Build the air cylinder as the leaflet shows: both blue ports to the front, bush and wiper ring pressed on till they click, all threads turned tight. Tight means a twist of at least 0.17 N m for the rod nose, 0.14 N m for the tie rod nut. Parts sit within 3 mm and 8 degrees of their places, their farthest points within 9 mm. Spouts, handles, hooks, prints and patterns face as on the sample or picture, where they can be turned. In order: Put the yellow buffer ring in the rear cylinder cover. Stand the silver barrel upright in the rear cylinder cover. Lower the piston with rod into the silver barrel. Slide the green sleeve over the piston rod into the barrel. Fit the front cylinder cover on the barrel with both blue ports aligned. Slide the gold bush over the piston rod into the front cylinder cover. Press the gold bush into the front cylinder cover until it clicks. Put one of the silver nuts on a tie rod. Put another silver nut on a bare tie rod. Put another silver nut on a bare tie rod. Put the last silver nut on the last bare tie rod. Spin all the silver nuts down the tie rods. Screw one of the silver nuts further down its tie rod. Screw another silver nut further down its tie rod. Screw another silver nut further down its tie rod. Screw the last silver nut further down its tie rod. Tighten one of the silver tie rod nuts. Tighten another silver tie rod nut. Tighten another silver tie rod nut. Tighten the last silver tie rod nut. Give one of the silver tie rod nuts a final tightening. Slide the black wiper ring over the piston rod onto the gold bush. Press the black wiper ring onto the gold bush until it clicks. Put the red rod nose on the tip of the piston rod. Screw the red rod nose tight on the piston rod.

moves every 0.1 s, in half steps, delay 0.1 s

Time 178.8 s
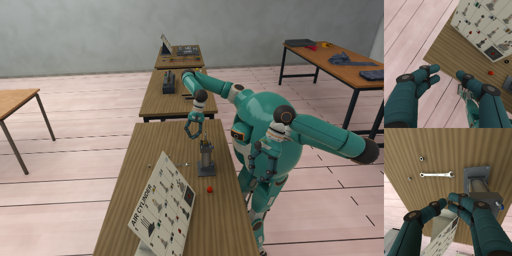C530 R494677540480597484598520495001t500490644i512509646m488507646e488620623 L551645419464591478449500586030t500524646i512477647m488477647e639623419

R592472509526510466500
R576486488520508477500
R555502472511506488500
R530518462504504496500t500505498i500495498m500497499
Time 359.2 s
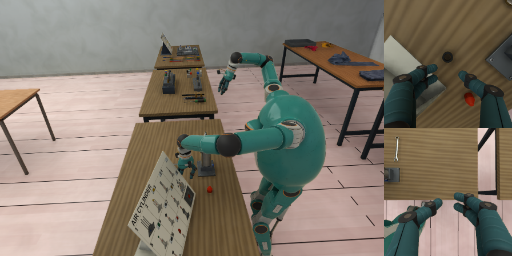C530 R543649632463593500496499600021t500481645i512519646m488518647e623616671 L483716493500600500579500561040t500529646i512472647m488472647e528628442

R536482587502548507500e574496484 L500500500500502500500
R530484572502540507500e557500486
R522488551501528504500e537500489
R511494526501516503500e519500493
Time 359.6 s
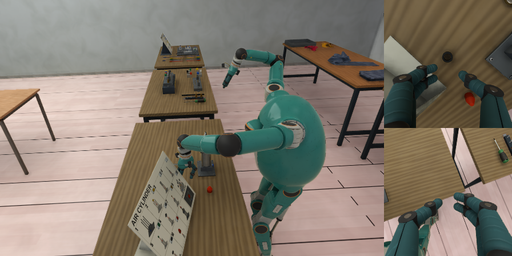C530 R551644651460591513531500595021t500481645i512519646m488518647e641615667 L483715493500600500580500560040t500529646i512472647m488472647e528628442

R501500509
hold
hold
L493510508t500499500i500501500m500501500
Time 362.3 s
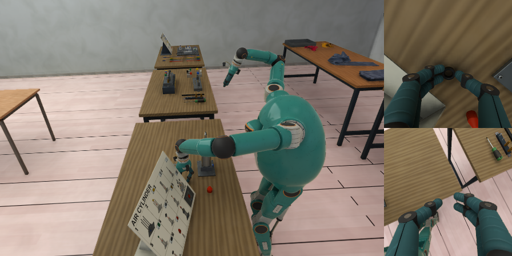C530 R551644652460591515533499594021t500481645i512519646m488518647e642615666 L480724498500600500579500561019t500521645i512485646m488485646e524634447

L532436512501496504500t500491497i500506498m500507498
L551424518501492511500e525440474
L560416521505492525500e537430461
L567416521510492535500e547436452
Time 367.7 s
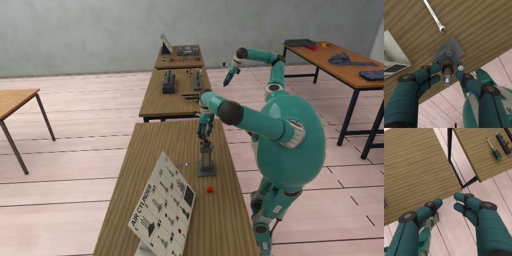C530 R551644652460591515533499594021t500481645i512519646m488518647e642614666 L511672529499600500561500579028t500523645i512478647m488478647e531603459

Li500499500
Lt500496500i500504500m500504500
Lt500495500i500505500m500505500
L500502500t500495500i500505500m500505500
Lt500495500i500505500m500505500
Lt500495500i500505500m500505500
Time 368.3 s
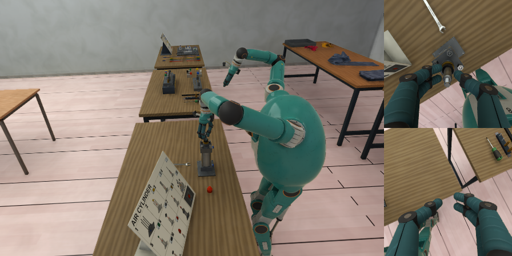C530 R551644652460591515533499594021t500481645i512519646m488518647e642614666 L511672529499600500561500579020t500519645i512482647m488482647e531603459

L500506500t500497499i500503499m500503499
L500510500t500487495i500510496m500510496
L500512500t500479490i500516493m500516493
L498512499t500480490i500515494m500515494
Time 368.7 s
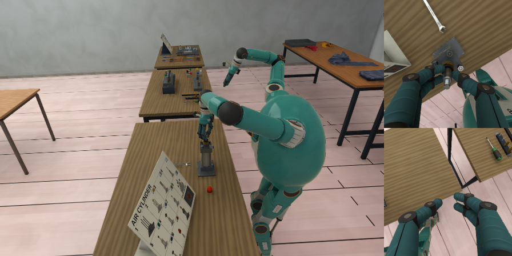C530 R551644652460591515533499594021t500481645i512519646m488518647e642614666 L511674529499600500561500579010t500514644i512487646m488487646e531603459

L499514497t500486494i500509497m500510497
L497516497t500488495m500509497
L497520497t500489495i500507498
L497526497m500508498
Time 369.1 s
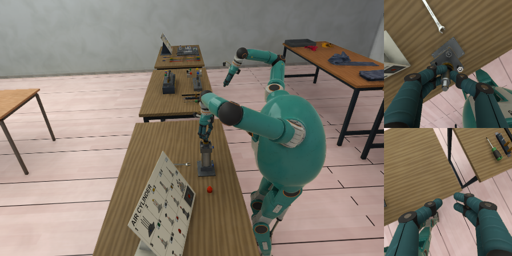C530 R552644652460591515533499594021t500481645i512519646m488518647e642614666 L511674530498600501561500579004t500511643i512491644m488490644e530604459

R498500499 L499530497t500489495i500506498m500507498
L499532497499500497500
L499536497t500488495i500506498
L499540497t500486494i500508498m500509498
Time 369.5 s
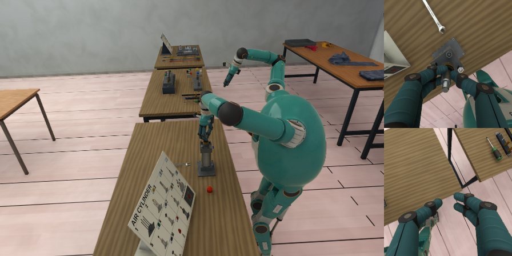C530 R552645652460591515533499594021t500481645i512519646m488518647e642614666 L511675530498600501561501579004t500512643i512491644m488490643e530604459

R496502501 L496502501500500500500t500484492i500510497m500511497
L496502499499500497500t500482492i500511497m500512497
Li500511496m500512496
Lt500482491
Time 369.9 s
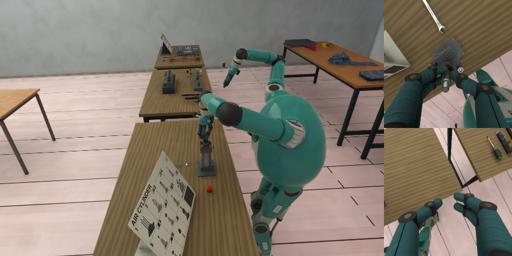C530 R551645652461591514533499594021t500481645i512519646m488518647e642615666 L511675530499600500561501579003t500512643i512492644m488490644e530604459

L498504499
hold
L499504497t500486493i500508496m500509496
L499502497t500495498i500503499m500503499
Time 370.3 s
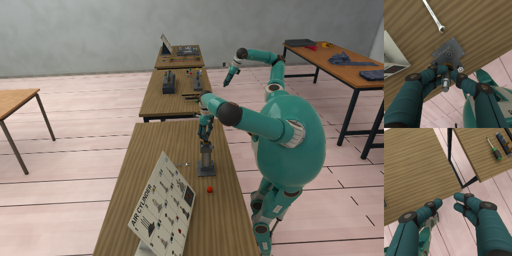C530 R551645652460591515533499594021t500481645i512519646m488518647e642614666 L511675530499600500561501579003t500511644i512492644m488490644e530604459

L499498497t500501500i500499500m500499500
L499482497t500502500i500498500m500498500
L499462497t500503500i500497500m500496500
L500434500i500497500
L500418500500498500500t500501499i500497500
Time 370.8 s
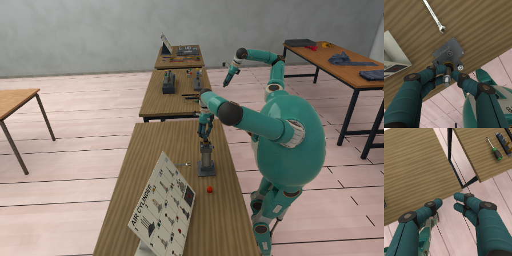C530 R551645652460591515533499594021t500481645i512519646m488518647e642614666 L511671529499600500561501579010t500515645i512489645m488488645e531603458

L500424500500490500500i500496500m500498500e519468506
L499442497498482499500t500503500i500495501m500497501e517472505
L500468487498480499500t500503501i500495501m500496501e514482494
L501494471500478500500t500503502i500496502m500496502
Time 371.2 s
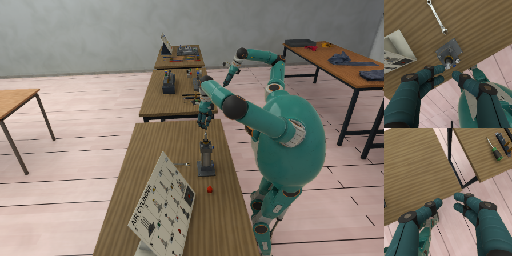C530 R551644652460590515533499594021t500481645i512519646m488518647e642614666 L511654529499600500555501583015t500517644i512485645m488485645e535596459

L501510458503470503500t500502501
L502520453506458508500
L504526449510450514500
L507530445513446519500
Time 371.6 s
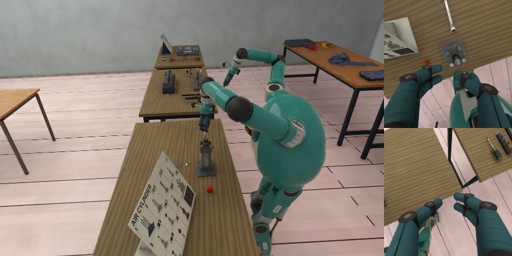C530 R551645652460591515533499594021t500481645i512519646m488518647e642614666 L511655521496600501534500594021t500520645i512481647m488481647e539596450

L506534441516448524500e544506428
R500500500 L505538437517448524500e551508426
L507546437517446520500e544518432
L507550439516444516500
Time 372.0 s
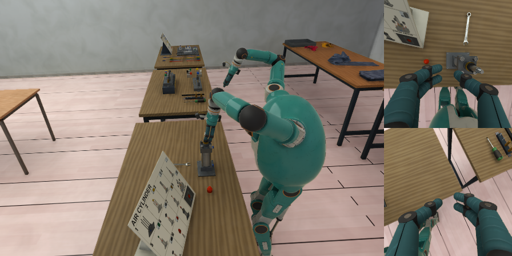C530 R551645652460591514533500594021t500481645i512519646m488518647e642614666 L512663508478597507495491600022t500520645i512481647m488481647e548597434

L503554444516444509500
L502560453515442500500
L503566459512442489500
L501572463510444482500
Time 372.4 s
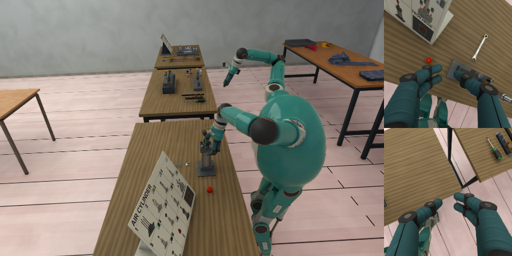C530 R551645652460591515533499594021t500481645i512519646m488518647e642614666 L513676495469595506450478584022t500520645i512481647m488481647e554605423

L499574470508446475500
L497574476505448470500e472514516
L497578484502448467500e461516525
L497576489501448471500e458524527
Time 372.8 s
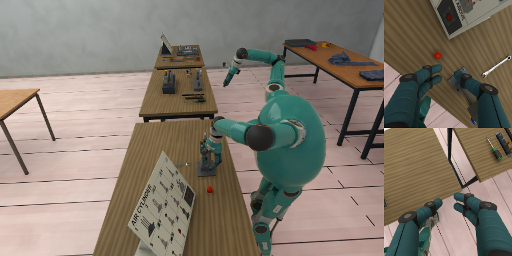C530 R551645652460591515533499594021t500481645i512519646m488518647e642614666 L513691489484599502421486560022t500520645i512481647m488481647e550609424

L500578494500450479500
L501574496501452490500
L503560499499462497500
L500538500500476500500
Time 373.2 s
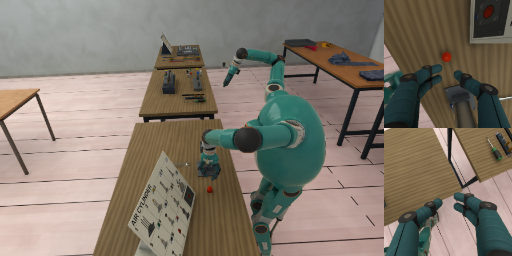C530 R551645652460591515533499594021t500481645i512519646m488518647e642614666 L513708487501600500403501525022t500520645i512481647m488481647e542615428

L500520500500488500500
hold
hold
hold
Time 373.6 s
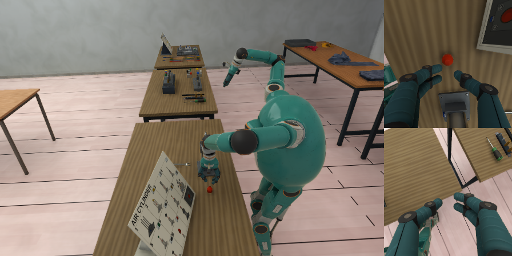C530 R551645652460591515533499594021t500481645i512519646m488518647e642614666 L513713487501600500401501514022t500520645i512481647m488481647e540617430

L500510487501500503500t500508500i500492500m500492500
L498518479
L499514483
L497506495
L499520497
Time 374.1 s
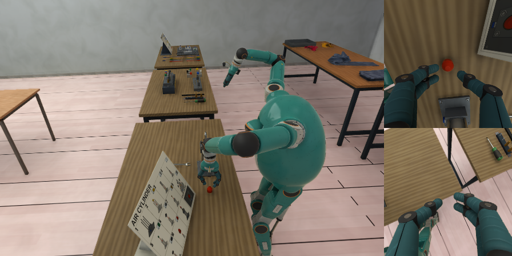C530 R551645652460591515533499594021t500481645i512519646m488518647e642614666 L513716484500600500401500514036t500527645i512474647m488474647e541618427

L500536494
L500534494e492510506
L501526498
hold
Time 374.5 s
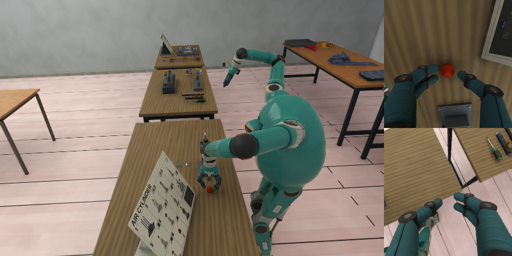C530 R551645652460591515533499594021t500481645i512519646m488518647e642614666 L512722483500600500401500513037t500528645i512473647m488473647e539621428

L500506500
hold
L500500500
Lt500496500i500505500m500504500
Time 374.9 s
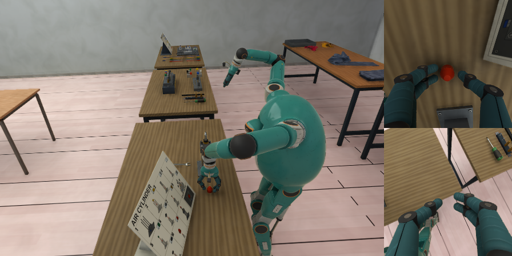C530 R551645652460591515533499594021t500481645i512519646m488518647e642614666 L512723483500600500401500513037t500528645i512473647m488473647e539621429

L500502500m500505500
L498506499t500496500i500506500m500505500
Lt500496500i500506500m500505500
Lt500496500i500506500m500505500
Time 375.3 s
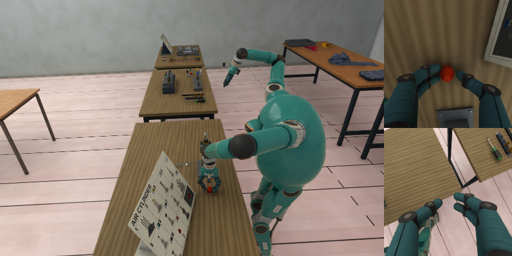C530 R551645652460591515533499594021t500481645i512519646m488518647e642614666 L512724483500600500401500513029t500524645i512479647m488478647e538621429

Lt500496500i500506500m500505500
Lt500496500i500506500m500505500
Lt500501500i500506500m500501500
Lt500494498i500505498m500505498
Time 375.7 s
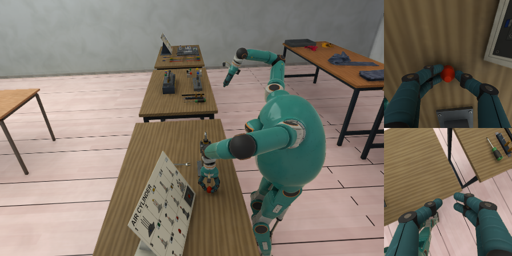C530 R551645652460591515533499594021t500481645i512519646m488518647e642614666 L512724483500600500401500513021t500521646i512484647m488482647e538622429

Lt500482492i500513494m500514494
L500496500t500472486i500519490m500520491
L501478504t500474487
L500454513500498500500t500474488i500519491m500520492
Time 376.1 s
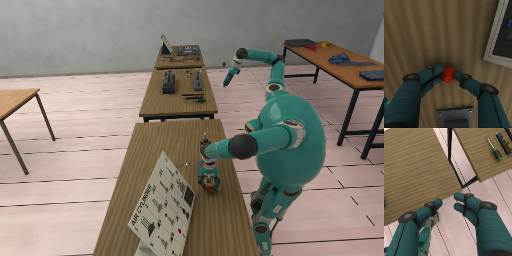C530 R551645652460591515533499594021t500481645i512519646m488518647e642614666 L512723483500600500401500513017t500518644i512486646m488483646e539621429

L502430528501492504500i500520491m500521491
L502412540503484509500t500474488
L504406547507482523500t500474487i500521490m500522490e523452499
L505404550510482535500t500473487m500523490e528450496
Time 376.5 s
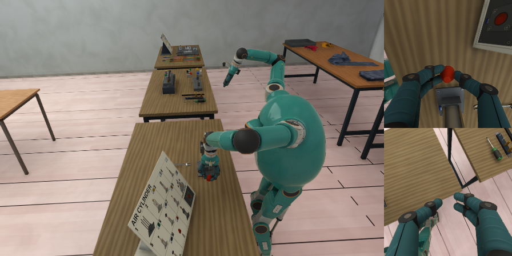C530 R551645652460591515533499594021t500481645i512519646m488518647e642614666 L512707490494600502400493505016t500518644i512486646m488483646e541615429

L506404548514484536500t500473486i500522490e531458495
L503400549516484530500t500472486
L503402551514484517500
L501408551511484499500
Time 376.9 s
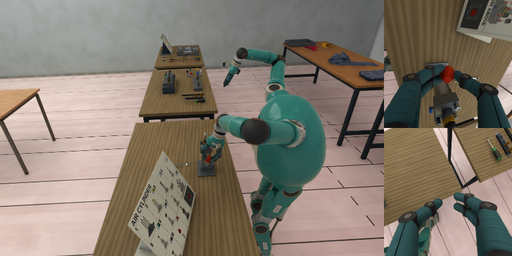C530 R551645652460591515533499594021t500481645i512519646m488518647e642614666 L513685501469595509405470491016t500518644i512486646m488483646e548605428

L496404553505482483500
L495406557501480471500e483456562
L492414567495478463500e470454589
L487426574490478457500
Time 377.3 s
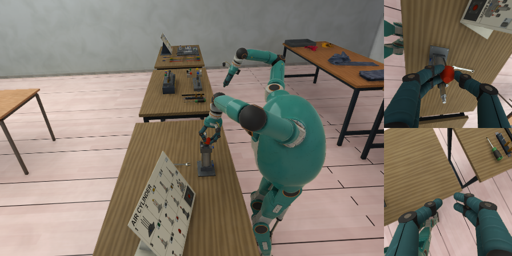C530 R551645652460591515533499594021t500481645i512519646m488518647e642614666 L512662515486599507404488475016t500518644i512486646m488483646e545594442

L484452579490482465500
L482472578494486479500
L481500565497488491500
L484514550501490498500
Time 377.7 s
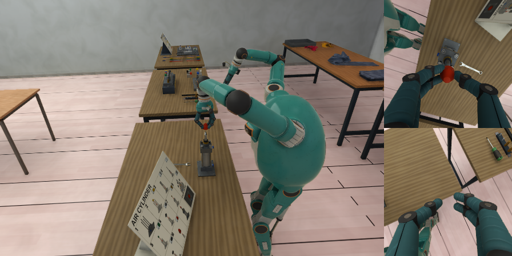C530 R551645652460591515533499594021t500481645i512519646m488518647e642614666 L510655530504600502406504465016t500518644i512486646m488483646e538592459

L490512526
hold
L498502499
hold
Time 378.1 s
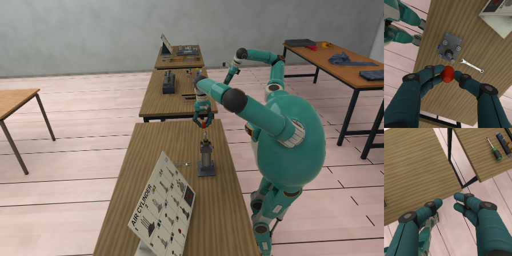C530 R551645652460591515533499594021t500481645i512519646m488518647e642614666 L508657535504600502408504462016t500518644i512486646m488483646e535593466

hold
hold
L507500483
L517502467
L514510469t500473486i500523489m500524489
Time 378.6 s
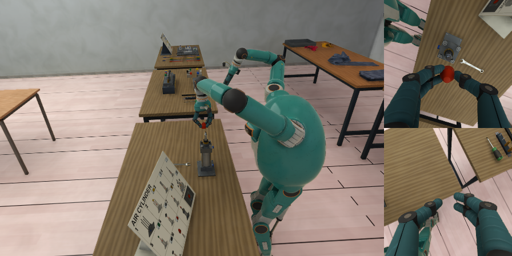C530 R551645652460591514533499594021t500481645i512519646m488518647e642614666 L508657534504600502407504462016t500518644i512486646m488483646e536593464

L508520482
L502526492
L501524498
L500514500
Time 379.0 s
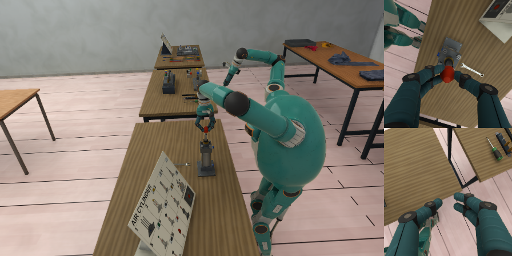C530 R551645652460591515533499594021t500481645i512519646m488518647e642614666 L510661529504600502408504462016t500518644i512486646m488483646e536594460

hold
hold
hold
L500504500t500475488i500521490m500522490
L500508500500508500500t500477490i500519491m500520492
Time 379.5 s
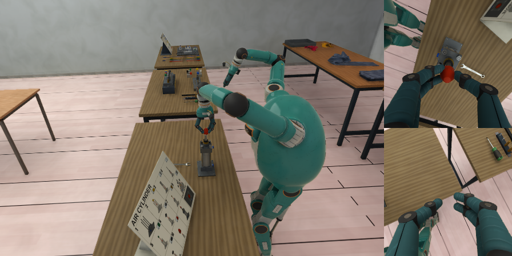C530 R551645652460591515533499594021t500481645i512519646m488518647e642614666 L510663529504600502408504462016t500518644i512486646m488483646e536595459

L500508500500546500500t500478491i500518492m500519492
L500508500502588501500t500479491i500517492e489518496
L500508500503608499500t500480492i500517493m500518493e487522494
L500508500503612499500i500516493m500517493e485526493
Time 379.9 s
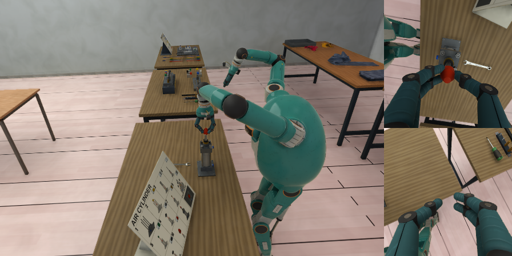C530 R551645652460591515533499594021t500481645i512519646m488518647e642614666 L510663529504600502400504495017t500518644i512486646m488483646e535597459

L500508500504612501500e485528493
L501508498504614501500t500481492e486528491
L503508499504612499500e487526494
L502508501503614499500e487526496
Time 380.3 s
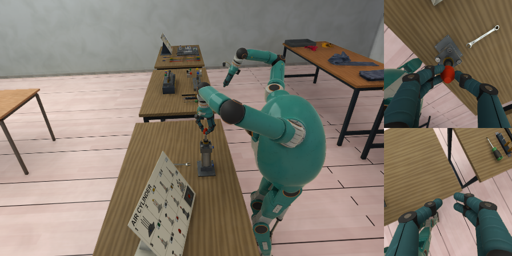C530 R551645652460591515533499594021t500481645i512519646m488518647e642614666 L510663529504600502437501577017t500519644i512486646m488484646e531603457

L500506500504614501500i500514494m500516494e487526496
L500506500504612501500
L501506498504612501500
L503506499503614499500
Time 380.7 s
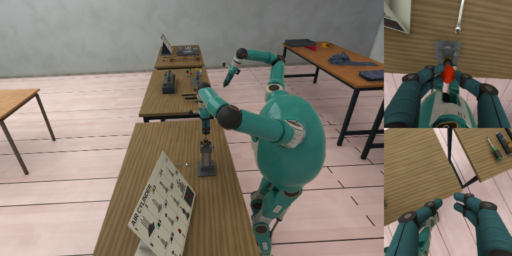C530 R551645652460591514533499594021t500481645i512519646m488518647e642614666 L510663529504600502504498600017t500519645i512486646m488484646e529607457

L502506501503612499500e492520499
L500506500504612499500m500515494
L501506498504614501500
L501506498504614501500i500514495
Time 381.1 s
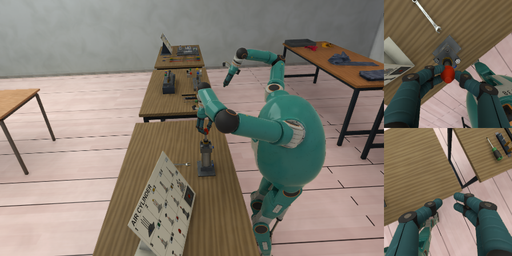C530 R551645652460591515533499594021t500481645i512519646m488518647e642614666 L510663529504600502577496564017t500519645i512486645m488484646e527612457

L500506500504612499500e492520499
L500506500504612499500
L501506498503612499500
L501506498502604501500
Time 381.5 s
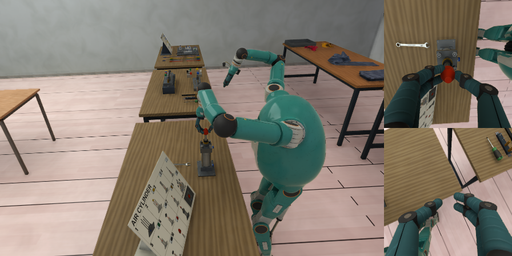C530 R551645652460591515533499594021t500481645i512519646m488518647e642614666 L510663529504600502599497484017t500519645i512486646m488484645e525616456

L500506500502566501500
hold
hold
L500504500499502497500
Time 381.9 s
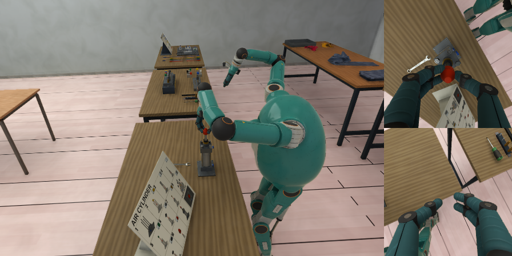C530 R551645652460591515533499594021t500481645i512519646m488518647e642614666 L511664529503600502579499439017t500519645i512486646m488484645e524619457

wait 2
L500502500500500500500t500485494i500511496m500511496
Lt500495498i500504499m500504499
Lt500501500i500499500m500499500
L500502500500492500500t500502500i500498500m500498500
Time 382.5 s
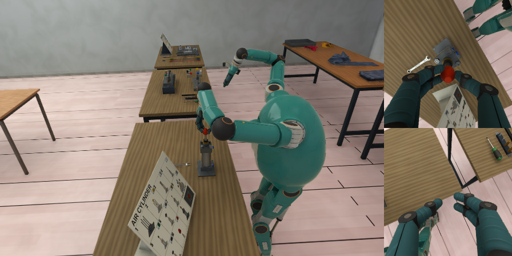C530 R551645652460591515533499594021t500481645i512519646m488518647e642614666 L511663529504600502579498439019t500520645i512485646m488483646e524619457

L501502498498454499500t500503500i500497500m500497500e506488500
L501500498496412499500t500504500i500496500m500496500
L500498500496392499500t500504500i500491500m500495500
L498504499497390497500t500502500i500491500e507480498
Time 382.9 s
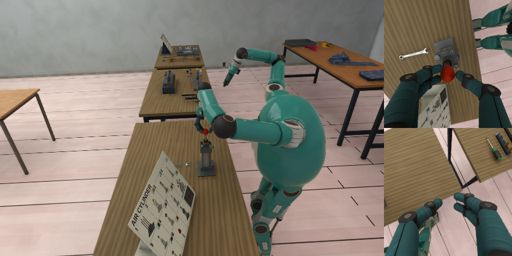C530 R551644652460591515533499594021t500481645i512519646m488518647e642614666 L511663529504600502598497478026t500524645i512482646m488479646e525617457

L498500499496388499500
L500500500496388499500i500498501m500498501
L502500501496390499500
L500500500496390501500i500501500e511476499
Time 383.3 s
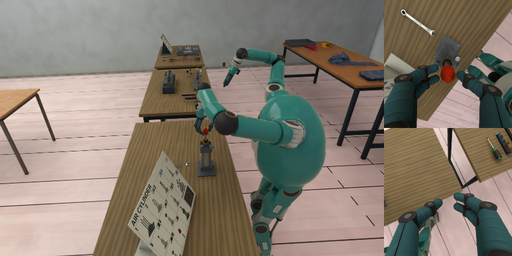C530 R551645652460591515533499594021t500481645i512519646m488518647e642614666 L511664529505600502574495567033t500525645i512474647m488475647e527612457

L500500500496390501500
L500500500496390499500
L500502500496388499500e510478501
L499500497496390501500
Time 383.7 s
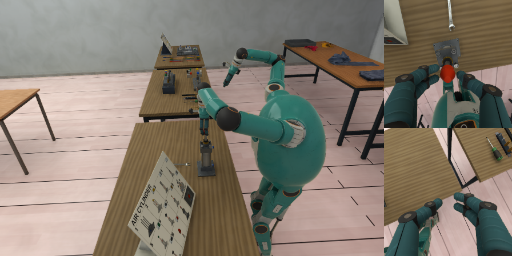C530 R551645652460591515533499594021t500481645i512519646m488518647e642614666 L511664529504600502511498599033t500525645i512475647m488475647e529608457

L500500500496390499500
L500500500496390499500t500501501e511476504
L500500500496390501500
L500500500496390501500
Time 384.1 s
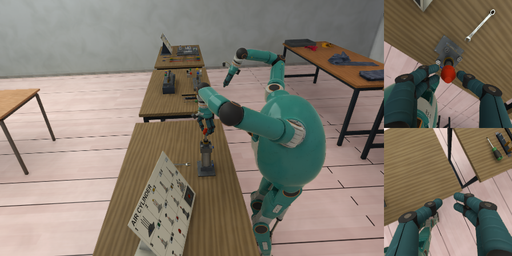C530 R551645652460591515533499594021t500481645i512519646m488518647e642614666 L510664529504600502433502574034t500526645i512475646m488475647e531603458

L500500500496390499500
L500500500496390499500e515474507
L501500498496390499500
L500500500496390499500
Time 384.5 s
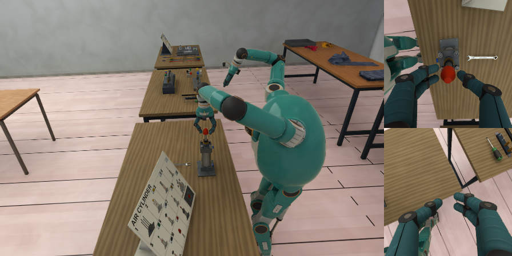C530 R551645652460591515533499594021t500481645i512519646m488518647e642614666 L510663529504600502400504501034t500526646i512475646m488475647e534598459

L500502500496388499500e517470512
L500500500496388501500
L500500500496390501500
L500500500496398499500
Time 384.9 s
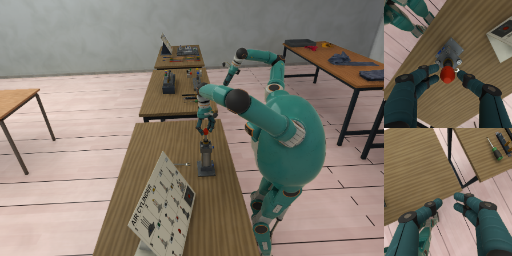C530 R551645652460591515533499594021t500481645i512519646m488518647e642614666 L510664529504600502441504420034t500526646i512475646m488475647e538590462

L500500500498434499500
hold
hold
hold
